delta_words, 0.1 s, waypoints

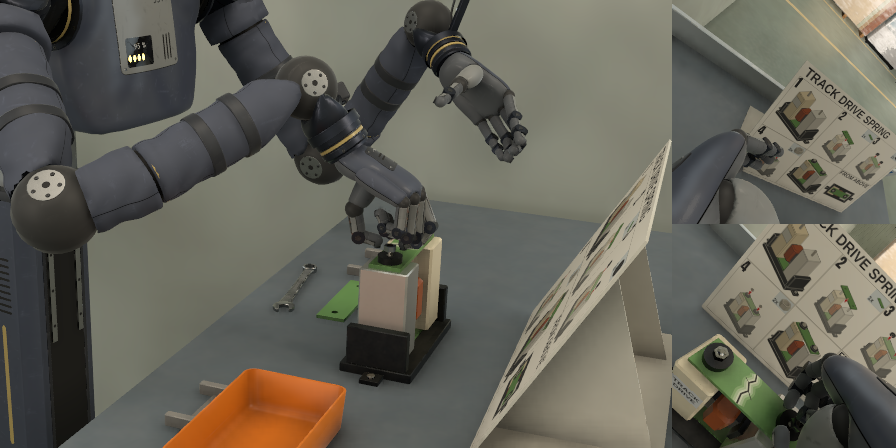R 78 443 1225, 0 100 0, 98 0 -19, 8, tips 17 30 106, 18 64 108, 6 43 74, -10 40 66, -21 39 60. L 200 320 1407, -22 33 -92, -90 -44 5, 96, tips 15 12 123, 21 -106 124, 4 -106 125, -13 -107 122, -28 -104 102. Base. Camera 585, 1 32 95, 100 -3 0

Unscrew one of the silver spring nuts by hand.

R right 10 near 15 tipaway 0 close 1t500501500i500499499m500500500l500500500 L near 1 B500500500
